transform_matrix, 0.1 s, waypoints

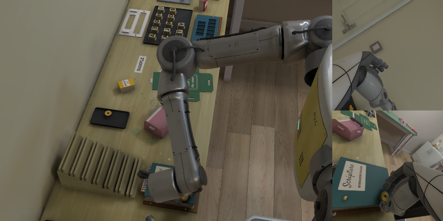R 403 32 55, 0 0 -100, -51 -86 0, 31, tips 15 27 134, 26 74 135, 6 74 135, -11 43 71. L 486 331 371, 79 -60 12, -61 -79 -2, 104, tips 9 10 133, 25 -112 135, 6 -113 135, -11 -113 131. Base. Camera 360 665 1176, 10 -64 -76, -98 -17 1
right matrix: 0.857 -0.515 -0.002 0.403 -0.515 -0.857 0.004 0.032 -0.004 -0.002 -1.000 0.055; gripper: 0.031; thumb: 0.015 0.027 0.134; index: 0.026 0.074 0.135; middle: 0.006 0.074 0.135; ring: -0.011 0.043 0.071
left matrix: -0.108 -0.606 0.788 0.486 0.062 -0.795 -0.603 0.331 0.992 -0.016 0.123 0.371; gripper: 0.104; thumb: 0.009 0.010 0.133; index: 0.025 -0.112 0.135; middle: 0.006 -0.113 0.135; ring: -0.011 -0.113 0.131
base: 0.000 0.000 0.000

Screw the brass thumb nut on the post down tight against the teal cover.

right matrix: 0.989 -0.145 0.000 0.402 -0.145 -0.989 0.004 0.032 -0.001 -0.004 -1.000 0.058; thumb: 0.015 0.027 0.135; index: 0.026 0.073 0.135; middle: 0.007 0.075 0.135; ring: -0.011 0.043 0.070
left matrix: -0.108 -0.606 0.788 0.487 0.061 -0.795 -0.604 0.331 0.992 -0.017 0.123 0.371
base: 0.001 0.000 0.000
